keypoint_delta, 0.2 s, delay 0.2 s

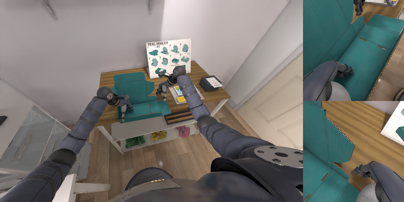R 67 533 489, -18 88 -43, -37 34 86, 96, tips 15 -12 123, 21 106 124, 4 106 125, -13 107 121, -28 104 102. L -152 558 352, 12 92 -38, -30 -33 -90, 96, tips 15 12 123, 21 -104 125, 4 -107 126, -12 -107 122, -28 -105 102. Base. Head -14 50. Camera 1423, 0 77 64, 100 0 0

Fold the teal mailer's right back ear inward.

R487504495496496499501498490t500500500i500500500m499501500r500500500l500500500 L500523506498497498498500497t500500500i500498500m500500500r500500500l500500500 B500500500
